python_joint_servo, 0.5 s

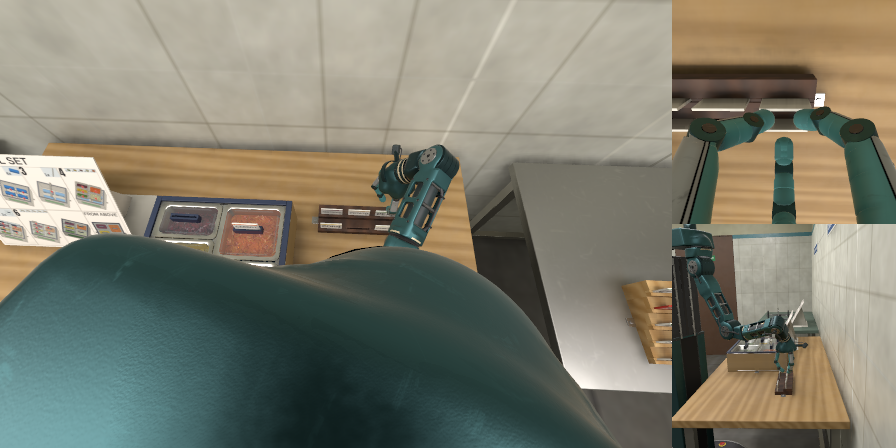R joints -3 22 84 41 -99 105, 503 89 113, 0 0 -100, -5 -100 0, 22, tips 0 -19 152, 17 10 152, -17 10 152. Torso joints 775. Base. Camera 82 29 846, 35 20 -91, 49 -87 0
arm.servo_j([-0.044, 0.380, 1.471, 0.707, -1.724, 1.829])
arm.gripper.move(0.022)
arm.move_thumb(0.000, -0.019, 0.152)
arm.move_index(0.017, 0.010, 0.152)
arm.move_middle(-0.017, 0.010, 0.152)
torso.move(0.775)
base.move(0.000, 0.000, 0.000)

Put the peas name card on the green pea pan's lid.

arm.servo_j([-0.041, 0.373, 1.427, 0.700, -1.682, 1.795])
arm.gripper.move(0.023)
arm.move_thumb(0.000, -0.020, 0.152)
arm.move_index(0.017, 0.009, 0.152)
